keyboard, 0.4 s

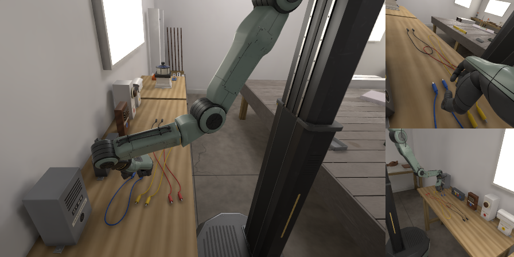R -209 578 639, -21 94 27, 79 0 62, 17, tips 22 31 128, 23 82 131, 8 52 90, -14 49 80. Base. Camera 627, 2 49 87, 100 -4 0

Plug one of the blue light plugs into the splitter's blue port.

> a23 f35 w30 q1 x1
